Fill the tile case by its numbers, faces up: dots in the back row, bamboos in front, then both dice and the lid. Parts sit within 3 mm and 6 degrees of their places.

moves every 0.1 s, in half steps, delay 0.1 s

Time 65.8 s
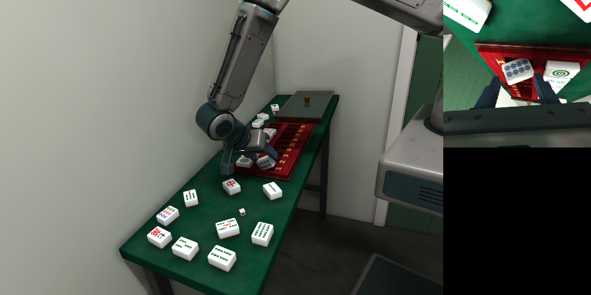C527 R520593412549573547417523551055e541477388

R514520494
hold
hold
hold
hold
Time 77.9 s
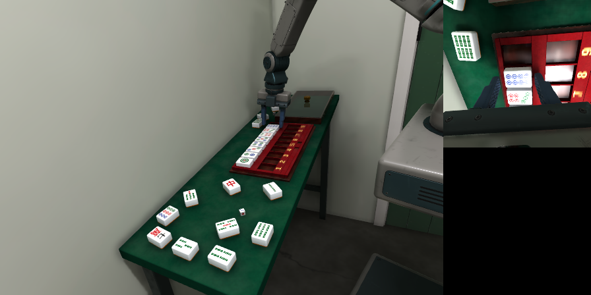C527 R536594480490599503588511454056e575466432

R473462465502486499500
R455480440503478497500
R438494416501470496500e472490460
R425498402501466496500e467494457
R421502394501462496500
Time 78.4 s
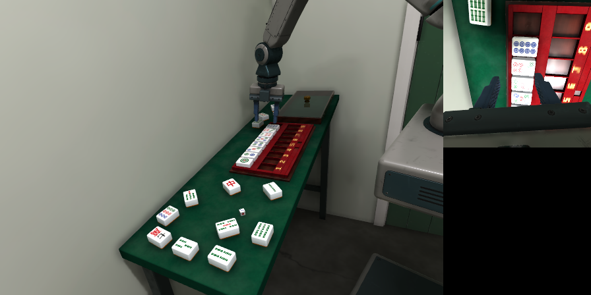C527 R525587465491600502595510471056e570461421

R420502392503462497500
R419500394503462497500
R421498394501460496500
R419500394501460496500
R419500394501462496500
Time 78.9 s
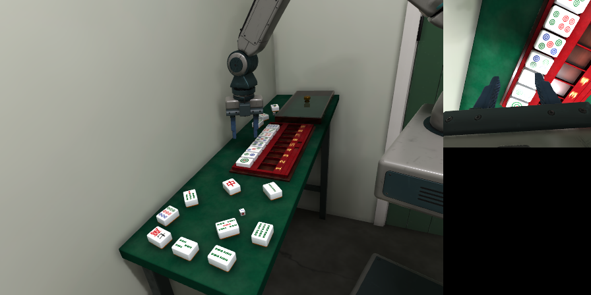C527 R504587437494600502600506507056e558463407

R420500392501462496500
R420500392501460496500
R419500394501460496500
R419500394501462498500
R419504394499462498500
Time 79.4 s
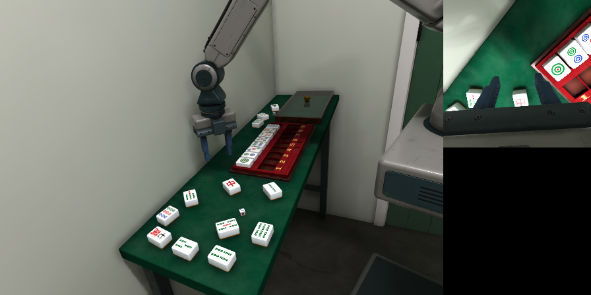C527 R482588408497600501591502541056e547470393

R419510394499462498500
R419516394499462498500
R423522397501462498500
R431524410501466498500
R444524429501474498500
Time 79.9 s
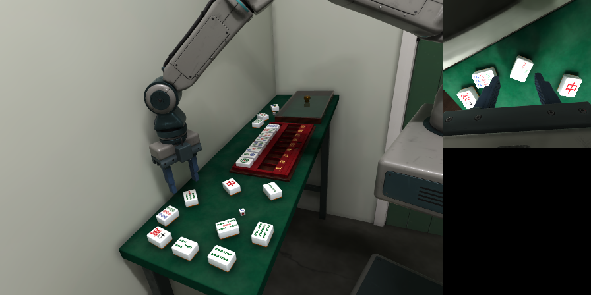C527 R461591381500600500571500570056e535487382

R466518454498484499500
R484512476498492501500
R494506494499496502500
hold
hold
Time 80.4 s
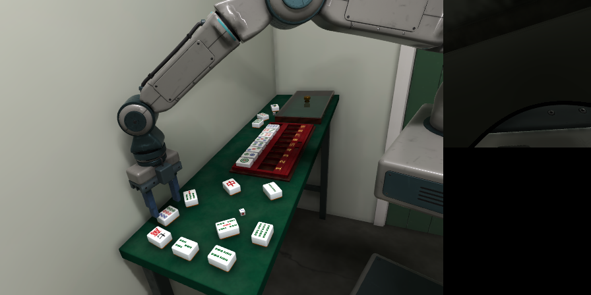C527 R455595372500600499563500578056e532494378

hold
hold
hold
R499510502
R498520501
R498528501
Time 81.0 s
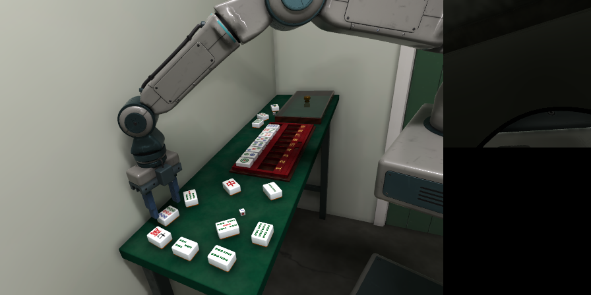C527 R455597372500600499563500578056e532496378

R498526499
R500516500
R500508500500500500483
hold
hold
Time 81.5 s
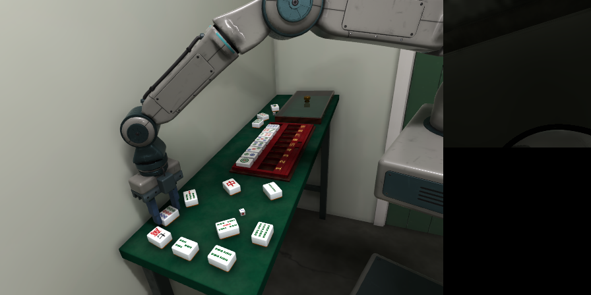C527 R454601372500600499563500578045e531498378

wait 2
R500498500500500500492
R500494500
R500482500
R501466502
R506444506500502500500
R512430516500506500500
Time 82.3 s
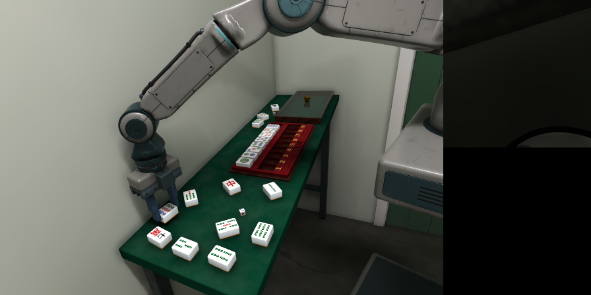C527 R454596372500600500563500578045e533494379

R530434540498514499500
R549452565496522499500
R566474591496530499500e541434558
R579492606497534497500
R585500614497538497500
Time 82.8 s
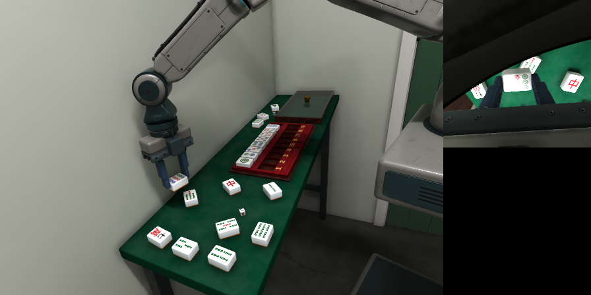C527 R466584388500600498577502564045e542476390

R586500616497540497500
R586498614495540496500
R586500614495538496500
R586500616497538497500
R586500614497538497500
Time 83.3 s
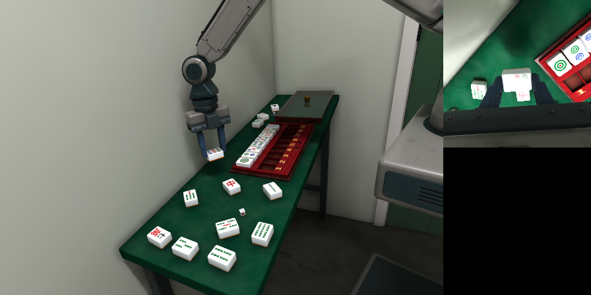C527 R489584419501600493594501533045e554467405

R586498614497540497500
R586500614495540496500
R584498616495538494500
R584500616497538495500
R586506616497538495500
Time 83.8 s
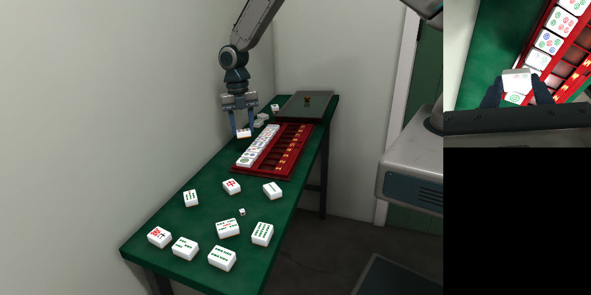C527 R511584449501599489600498498045e564465419

R586512614497538495500
R585518614497538495500
R581524611497538495500
R573526597497532495500
R558526578497526495500
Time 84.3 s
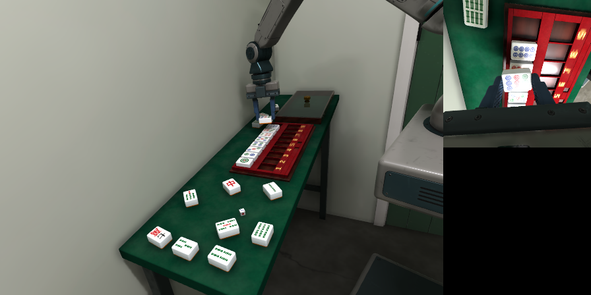C527 R531587476502599486594494467045e571470432

R535518548499518496500e515526534
R518512524e511514520
R508504509e504504507
Re499502502
R500500500500502500500
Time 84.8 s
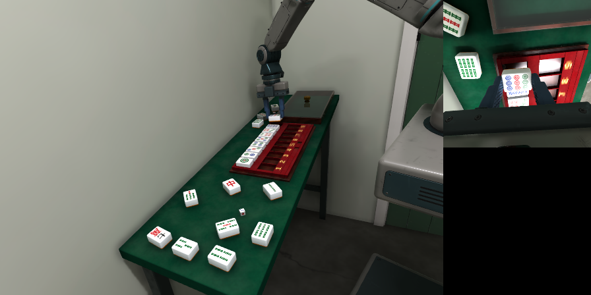C527 R540592488502599485589491455045e574476440

hold
hold
R500510500
R500518500
R500520500
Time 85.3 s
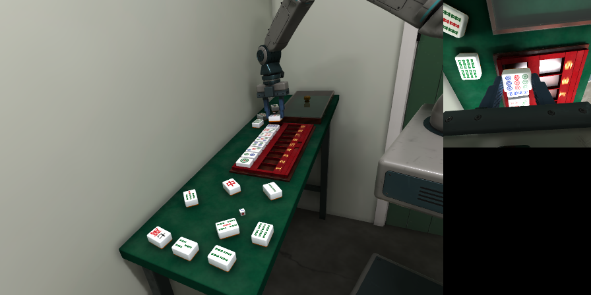C527 R540593488502599485588491454045e574477440

R498512499
R499508502
R499506504
R499508504504500501500
R500510500510500503500
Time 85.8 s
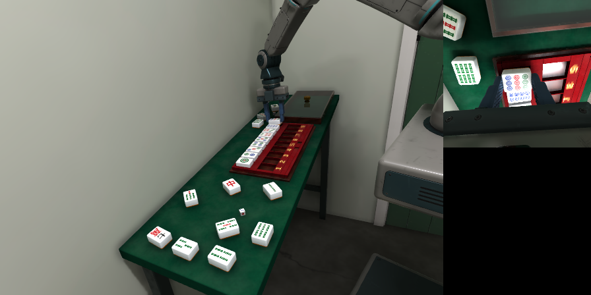C527 R540596489502599485588491454045e573479441

R501512498520500504500
R501514498524500503500
R501508498518500503500
hold
hold
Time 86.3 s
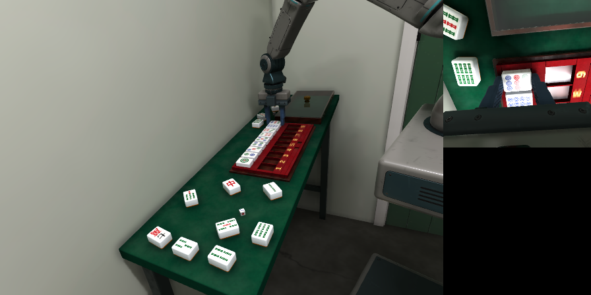C527 R540599488499600500588501453045e572475437

hold
R500502500500500500511
hold
hold
hold
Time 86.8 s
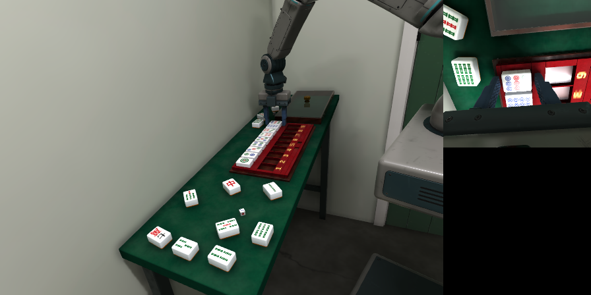C527 R540599488499600500588501453056e571475437

R500492500
R500478500
R501466504502502501500
R501456509501504502500
R507462525499514504500
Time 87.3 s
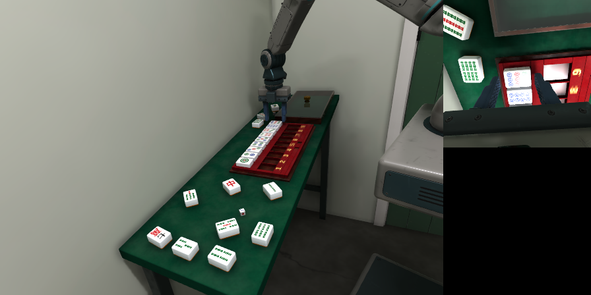C527 R540593489498600501588502452056e573471435

R511474552498530508500
R516490578496544511500
R522498601495556517500
R524500612494564519500
R525500616492566519500
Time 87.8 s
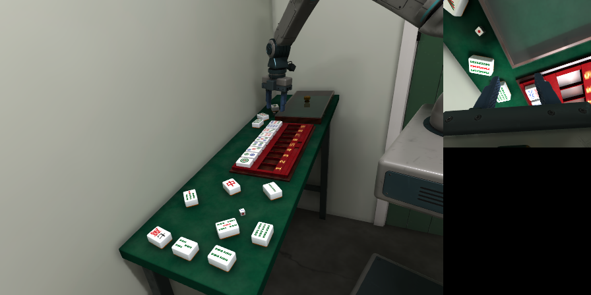C527 R544589507489599500565507424056e578475442

R521504615490564518500
R523508616488564519500
R522512607486560519500
R518514591489550515500
R511514566492536512500
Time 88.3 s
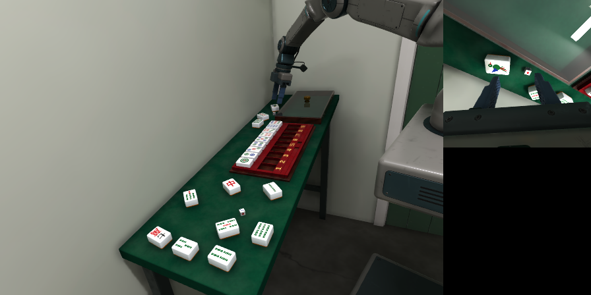C527 R551592539472596500508502400056e588501460

R507510538496520507500
R504506516497510503500
R501502504
hold
hold
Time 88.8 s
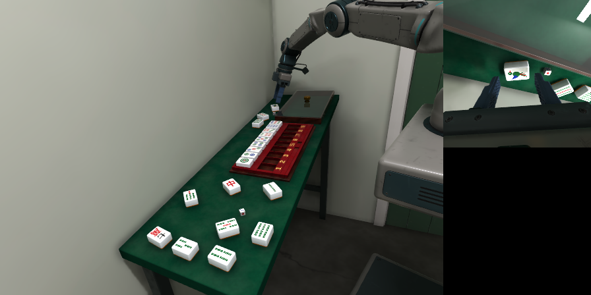C527 R552593544469595500498499400056e591509463

R498510499
R494518500
R492522500
R494518500
R494520500
R492524500
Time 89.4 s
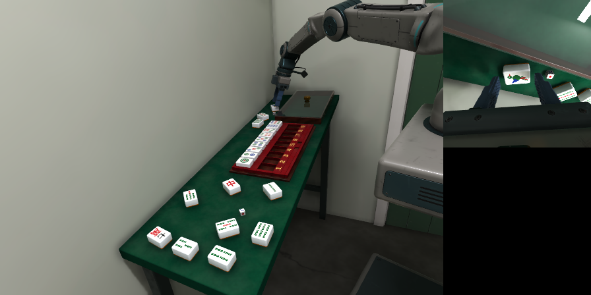C527 R550597544469595500498499400056e590513463

R494516500
R498506499502500501484
hold
R500500500
R499500502500500500491
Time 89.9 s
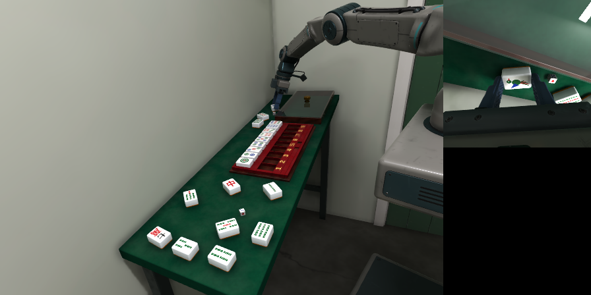C527 R549600544468595501498500400045e590515463

R500500500
hold
R500496500
R500482500
R500466500
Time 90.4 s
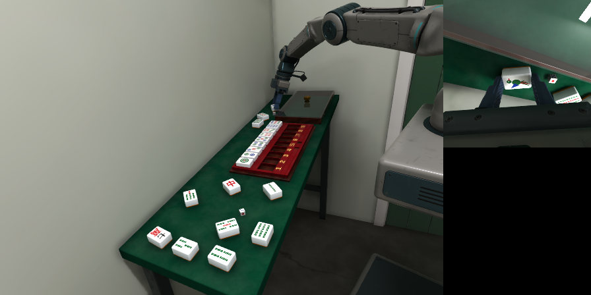C527 R549600544468595501498500400045e590514463

R498444493500498500500
R497430482498494499500
R491434455499488498500
R485452426497482497500
R477474397497476497500
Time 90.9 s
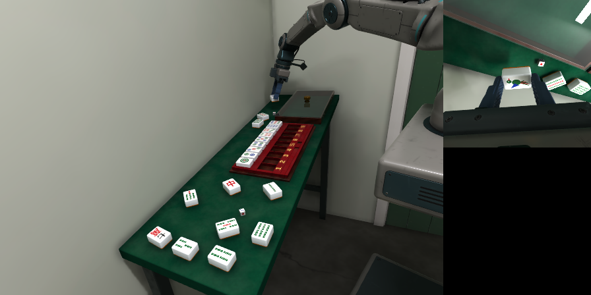C527 R548586537469595498504500400045e588495458

R474490379497472497500
R473500370495468494500
R471500370495468496500
R471500370494468498500
R473500370494468498500
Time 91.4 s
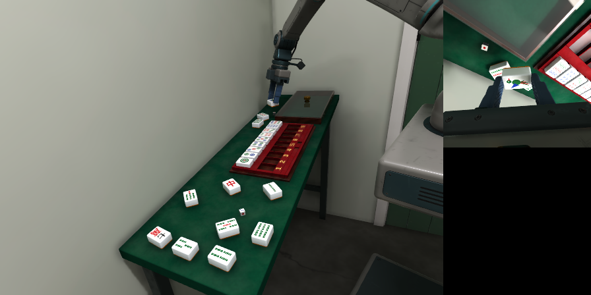C527 R541583505474596488530497405045e583474444

R471500370494468498500
R471500370494468500500
R473498370494468500500
R473498370494468500500
R471500370493468502500
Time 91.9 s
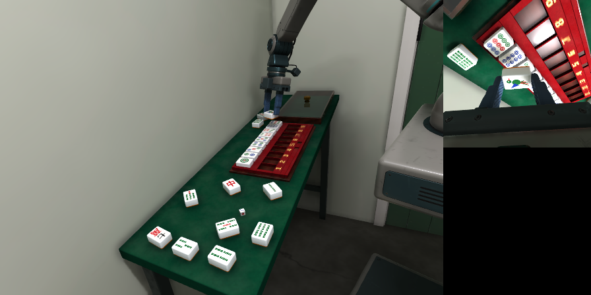C527 R533583471479595477556492418045e580463432

R471502370493468504500
R472506372493470504500
R472510372493470504500
R472518372493470504500e484498483
R473522375492470506500
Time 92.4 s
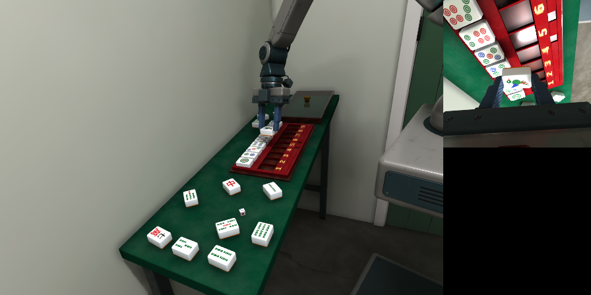C527 R526585436484593466577490437045e576459424

R477524391492474506500
R481524413494480505500
R488520444495488503500
R494512473498494501500
R499506491
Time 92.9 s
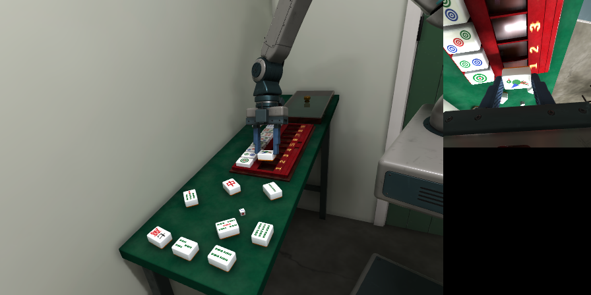C527 R521591414488590459588491453045e571462422

hold
hold
R500498500
R500500500
R498508499499500502500
R498516499
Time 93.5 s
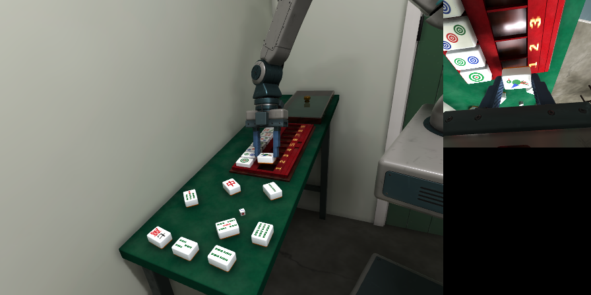C527 R520592413487590459588491454045e570462423

R500516500
R500512500
R499508504
R498506506
R501508504504500501500
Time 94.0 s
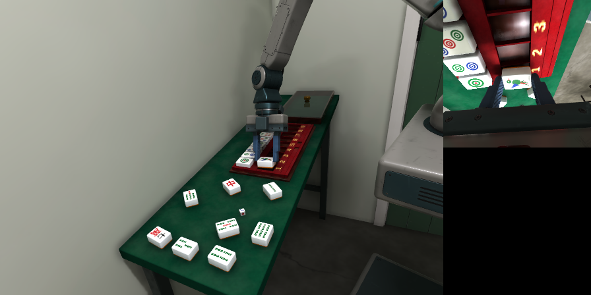C527 R520595413487590458588491454045e569465425

R500510500510500501500
R501512498518500501500
R501512496524500503500
R501508496518500503500
hold
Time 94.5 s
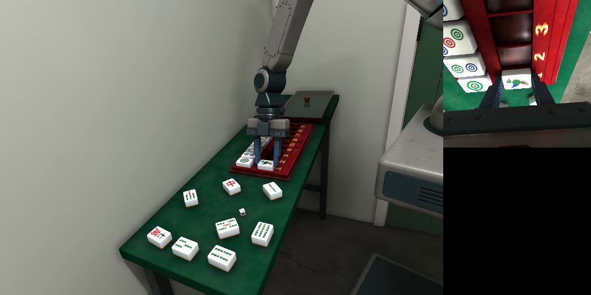C527 R520598412485595472588500453045e567463419

R500500500
hold
R500500500500500500511
hold
hold
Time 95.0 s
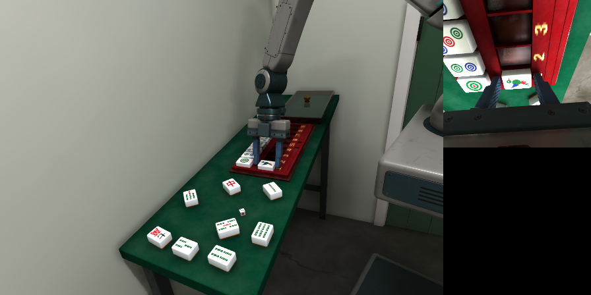C527 R520598413485595472588500453056e567463419

hold
R500498500
R500488500
R502474501
R502460494501504498500
R502456486504510495500
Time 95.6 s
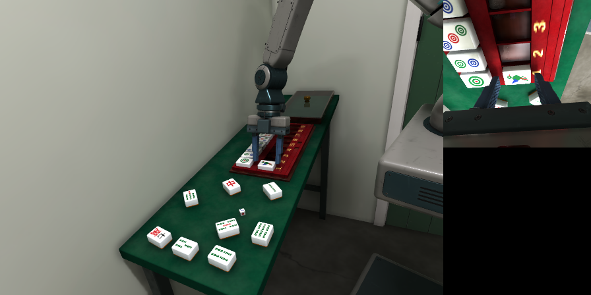C527 R520593412485595472588500452056e569459416

R498470466508528488500
R498490445510544480500
R497506426515558477500e461486388
R495512419519566479500e460496379
R497518420518566481500e461506373
